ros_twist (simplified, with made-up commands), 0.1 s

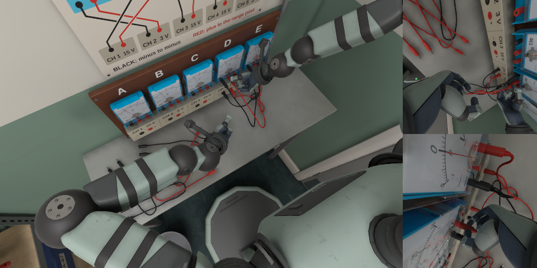R 543 -105 138, 57 75 -33, -5 -38 -93, 1, tips 11 29 90, 16 47 92, 5 38 52, -9 36 47. L 409 -13 167, 48 -88 -6, -2 -7 100, 11, tips 14 -23 90, 15 -56 91, 5 -36 63, -9 -34 55. Base. Camera 195 201 762, 33 -18 -93, -49 -87 -1

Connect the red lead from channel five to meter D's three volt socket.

right_twist: {linear: {x: -0.041, y: -0.003, z: -0.012}, angular: {x: 0.00, y: 0.00, z: 0.00}}
right_gripper: {position: 0.000}
right_thumb: {thumb_x: -0.004, thumb_y: -0.048, thumb_z: 0.036}
right_index: {index_x: -0.005, index_y: 0.057, index_z: 0.044}
right_middle: {middle_x: 0.000, middle_y: 0.000, middle_z: 0.031}
right_ring: {ring_x: 0.000, ring_y: 0.002, ring_z: 0.018}
left_twist: {linear: {x: 0.014, y: 0.039, z: -0.036}, angular: {x: 0.40, y: -0.18, z: -0.17}}
left_gripper: {position: 0.011}
left_thumb: {thumb_x: 0.000, thumb_y: 0.000, thumb_z: 0.000}
left_index: {index_x: 0.000, index_y: 0.000, index_z: 0.000}
left_middle: {middle_x: 0.000, middle_y: 0.000, middle_z: 0.000}
left_ring: {ring_x: 0.000, ring_y: 0.000, ring_z: 0.000}
cmd_vel: {linear: {x: 0.000, y: 0.000}, angular: {z: 0.00}}
